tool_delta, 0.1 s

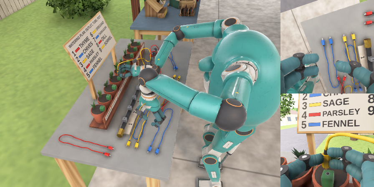R -208 776 1143, -100 1 4, 4 0 100, 6, tips 0 -14 130, 12 8 130, -12 10 131. L -17 701 635, -3 100 0, -82 -2 57, 26, tips 0 22 129, 12 -21 130, -12 -21 130. Base. Camera 933, -5 65 76, 100 8 0

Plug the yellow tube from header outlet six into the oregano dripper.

R497501501500500497494t500516488i500488492m500487492 L500500500t500500500i500500500m500500500
